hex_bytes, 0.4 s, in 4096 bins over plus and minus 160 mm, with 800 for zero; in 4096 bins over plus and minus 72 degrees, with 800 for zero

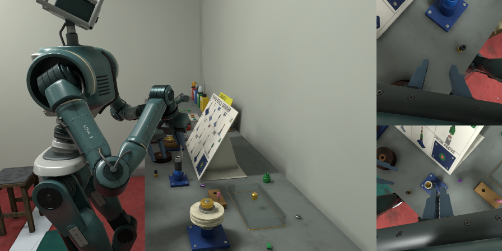R -37 341 978, 23 88 42, 88 -1 -48, 5. L -138 467 1142, 28 86 -42, -83 0 -56, 41. Base. Camera 1320, -1 28 96, 100 3 0

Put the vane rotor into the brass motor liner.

8286A188B81E8077CEFFF800800800800800800A17800800800
